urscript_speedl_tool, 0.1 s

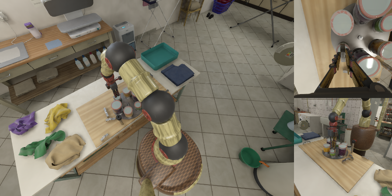R -276 868 568, 0 100 0, 62 0 -78, 17. Camera 1003, 0 85 52, 100 0 0

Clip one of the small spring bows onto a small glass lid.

speedl(in_tool([0.000, 0.000, 0.015, 0.00, 0.00, 0.00]), a=5)
rq_move(239)
